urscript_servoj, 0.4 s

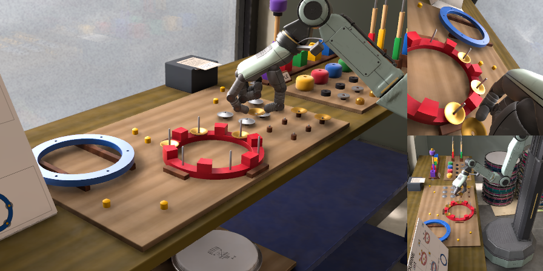R joints -6 5 122 18 -95 -25, 532 130 852, -1 -1 -100, 79 62 -1, 19, tips 22 29 129, 23 82 131, 8 53 79, -13 50 70. Torso joints 595. Camera -97 1175 1320, 55 -74 -40, -80 -60 1
servoj([-0.1088, 0.0925, 2.1254, 0.3200, -1.6523, -0.4400])
rq_move(213)
set_thumb([0.022, 0.029, 0.129])
set_index([0.023, 0.082, 0.131])
set_middle([0.008, 0.053, 0.079])
set_ring([-0.013, 0.050, 0.070])
set_torso([0.595])

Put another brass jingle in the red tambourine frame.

servoj([-0.3135, 0.1854, 2.0411, 0.2686, -1.6272, -0.3538])
rq_move(245)
set_thumb([0.022, 0.032, 0.128])
set_index([0.023, 0.078, 0.129])
